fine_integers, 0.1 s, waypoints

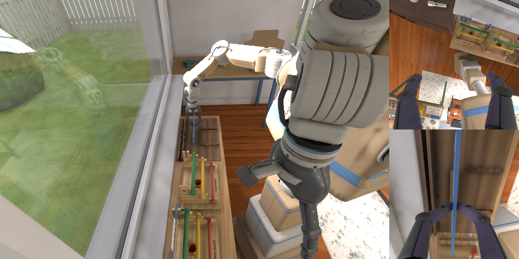R 317 -553 999, 0 0 -100, -95 31 0, 0, tips 0 -8 145, 0 8 146. L 389 240 1462, 0 0 -100, 0 -100 0, 126, tips 0 75 146, 0 -74 147. Base. Camera 562 361 1800, -19 -72 -67, -95 30 -4
31735,-55338,99898,18424,-25432,7,0,0,-799,14546,0,837,14614,38923,23985,146177,-31406,-4,49,12610,0,7455,14602,0,-7405,14655,0,0,0

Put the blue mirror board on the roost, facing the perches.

32143,-54404,105629,18420,-25429,0,0,0,992,13535,0,-1895,12983,38893,23937,146209,-31417,-4,27,12610,0,7455,14602,0,-7405,14655,34,37,3
